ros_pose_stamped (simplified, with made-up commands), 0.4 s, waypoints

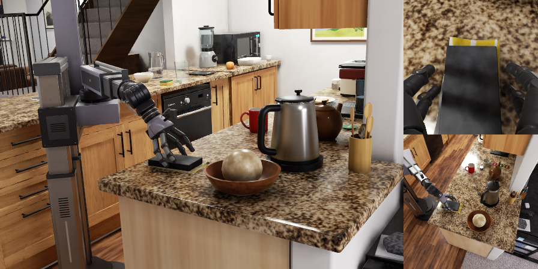R 347 -716 954, 48 -36 -80, -59 -80 0, 104, tips 18 -60 147, 18 60 147, -18 60 147, -18 -59 147. Camera 201 -2191 1405, 15 96 -25, 99 -16 -4
pose: {position: {x: 0.3469, y: -0.7158, z: 0.9536}, orientation: {x: 0.902, y: -0.297, z: 0.299, w: 0.099}}
gripper: {position: 0.1041}
thumb: {thumb_x: 0.0184, thumb_y: -0.0601, thumb_z: 0.1469}
index: {index_x: 0.0184, index_y: 0.0600, index_z: 0.1468}
middle: {middle_x: -0.0184, middle_y: 0.0595, middle_z: 0.1469}
ring: {ring_x: -0.0184, ring_y: -0.0589, ring_z: 0.1467}

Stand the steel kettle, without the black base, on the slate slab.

pose: {position: {x: 0.3469, y: -0.7158, z: 0.9656}, orientation: {x: 0.903, y: -0.294, z: 0.298, w: 0.096}}
gripper: {position: 0.1046}
thumb: {thumb_x: 0.0184, thumb_y: -0.0603, thumb_z: 0.1468}
index: {index_x: 0.0184, index_y: 0.0604, index_z: 0.1467}
middle: {middle_x: -0.0184, middle_y: 0.0602, middle_z: 0.1469}
ring: {ring_x: -0.0184, ring_y: -0.0597, ring_z: 0.1466}
